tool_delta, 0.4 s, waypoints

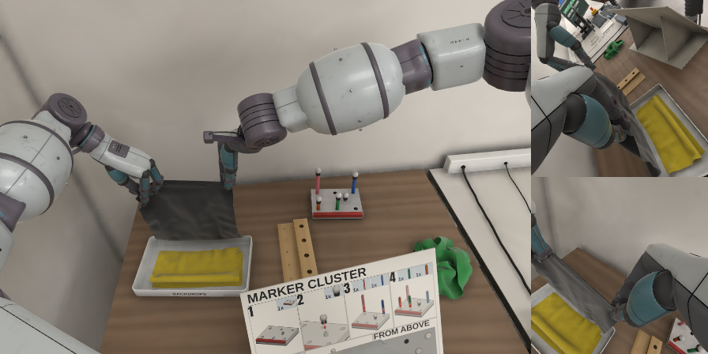R -134 610 684, -23 97 -11, -26 5 96, 0, tips 19 47 154, 26 61 154, 6 59 154. L -339 627 664, 0 99 14, -100 -1 7, 0, tips 18 -51 153, 33 -61 155, 6 -66 157. Base. Camera 931, -4 66 75, 100 6 0

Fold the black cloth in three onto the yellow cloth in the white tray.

R501478528500500500500t505528490i503483493m501493496 L528500521500500500500t506476491i496515493m500512494 B500500500
